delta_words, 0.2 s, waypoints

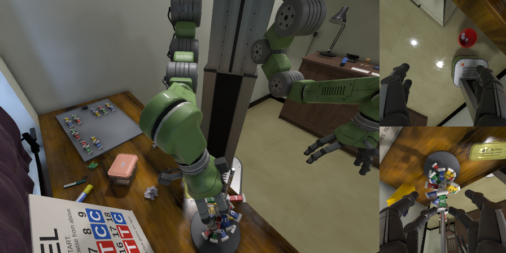R 77 390 213, 40 92 2, -3 -1 100, 92, tips 18 -55 147, 18 53 149, -18 17 146, -18 -18 146. L 480 423 365, 0 100 0, -96 0 27, 126, tips 18 74 147, 18 -74 147, -18 -74 147, -18 74 147. Base. Camera 579, 2 63 78, 100 -3 0

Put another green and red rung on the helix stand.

R down 19 away 1 tipleft 3 open 1t500501500i500500500m500485494r500515494 L right 0 tipaway 0 B500500500
